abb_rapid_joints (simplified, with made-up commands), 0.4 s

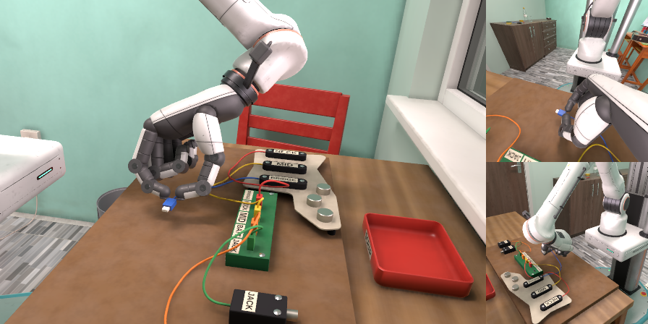R joints -14 32 98 -158 -114 66, 477 -12 811, 3 -50 -87, -100 -3 -1, 0, tips 24 52 155, 26 80 156, 9 63 90, -15 60 80, -31 59 73. Torso joints 397. Base. Camera 645 -515 1106, -12 91 -40, 99 15 6
MoveAbsJ [-14.2,32.1,98.3,-157.7,-113.7,65.8], v10, fine, tool0;
g_MoveTo 0.0;
Set_thumb [24.4,51.7,154.6];
Set_index [26.2,79.7,156.4];
Set_middle [9.2,63.5,90.3];
Set_ring [-14.7,60.4,80.3];
Set_little [-31.2,59.1,73.0];
Set_torso [396.6];
Set_base [0.0,0.0,0.0];

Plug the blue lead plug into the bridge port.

MoveAbsJ [-7.2,27.6,97.5,-148.2,-110.1,59.4], v100, fine, tool0;
Set_thumb [25.5,56.3,152.7];
Set_index [26.9,75.9,154.4];
Set_middle [9.2,63.5,89.8];
Set_ring [-14.9,60.6,79.7];
Set_little [-30.5,58.5,73.0];
Set_base [-0.1,0.0,0.0];
